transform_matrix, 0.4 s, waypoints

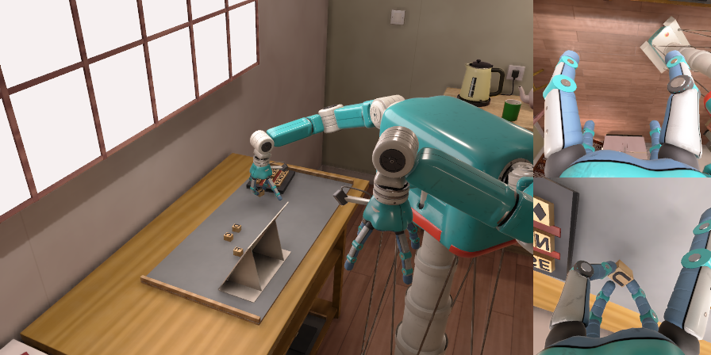R 343 -595 69, 2 -10 -99, 91 42 -3, 22, tips 0 -19 123, 99 0 106, 0 17 123, -23 0 123. L 464 318 461, 0 0 -100, 0 -100 0, 126, tips 0 73 123, 73 0 123, 0 -73 123, -73 0 123. Base. Camera 941 907 1043, -33 -80 -49, -92 39 -2
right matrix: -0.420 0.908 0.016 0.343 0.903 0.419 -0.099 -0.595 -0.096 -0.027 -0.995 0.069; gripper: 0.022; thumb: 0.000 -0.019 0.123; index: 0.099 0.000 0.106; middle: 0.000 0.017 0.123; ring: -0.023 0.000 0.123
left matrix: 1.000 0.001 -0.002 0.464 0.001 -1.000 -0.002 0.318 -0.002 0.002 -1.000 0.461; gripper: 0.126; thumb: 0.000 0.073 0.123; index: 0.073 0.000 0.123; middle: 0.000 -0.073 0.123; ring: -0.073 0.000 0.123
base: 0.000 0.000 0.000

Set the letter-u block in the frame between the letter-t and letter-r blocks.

right matrix: 0.316 0.949 0.014 0.278 0.941 -0.312 -0.134 -0.677 -0.123 0.056 -0.991 0.069; gripper: 0.008; thumb: 0.000 -0.014 0.120; index: 0.098 0.000 0.107; middle: 0.000 0.008 0.119
left matrix: 1.000 0.001 -0.002 0.464 0.001 -1.000 -0.002 0.319 -0.002 0.002 -1.000 0.461
